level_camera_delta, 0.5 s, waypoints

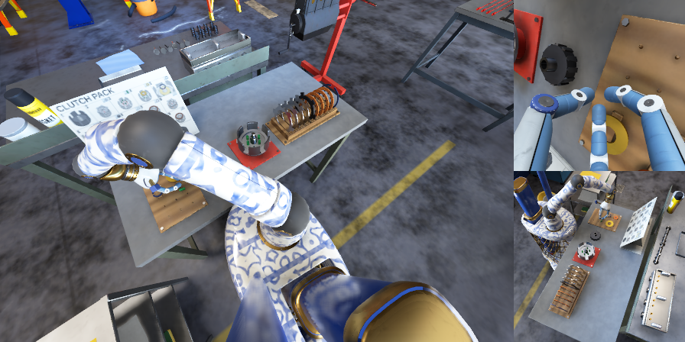R -306 604 279, 55 81 19, -76 58 -29, 15, tips 0 -15 146, 13 8 147, -14 7 147. Base. Camera 688, 0 88 47, 100 0 0

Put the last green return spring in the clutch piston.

R484520489501502498501t500500500i500500500m500500500 B500500500
